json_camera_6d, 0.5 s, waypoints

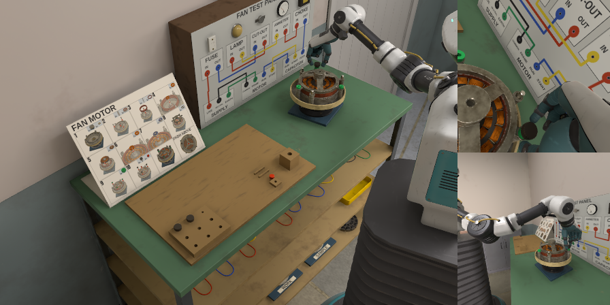R 340 -343 1766, 4 75 67, -96 -16 24, 15, tips 15 26 124, 15 68 125, 7 43 74, -10 40 66, -21 39 59. Base. Camera 1098, -4 -74 -67
{"arm": {"position": [0.340, -0.343, 1.766], "rotation": [-0.283, 0.648, -0.707, -0.958, -0.157, 0.240], "gripper": 0.015, "thumb": [0.015, 0.026, 0.124], "index": [0.015, 0.068, 0.125], "middle": [0.007, 0.043, 0.074], "ring": [-0.010, 0.040, 0.066], "little": [-0.021, 0.039, 0.059]}, "base": [0.000, 0.000, 0.000]}

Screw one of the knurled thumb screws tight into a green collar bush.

{"arm": {"position": [0.340, -0.343, 1.766], "rotation": [-0.286, 0.648, -0.706, -0.957, -0.158, 0.242], "gripper": 0.009, "thumb": [0.015, 0.031, 0.124], "index": [0.015, 0.064, 0.125], "middle": [0.006, 0.043, 0.074], "ring": [-0.010, 0.040, 0.066], "little": [-0.021, 0.040, 0.059]}, "base": [0.000, 0.000, 0.000]}
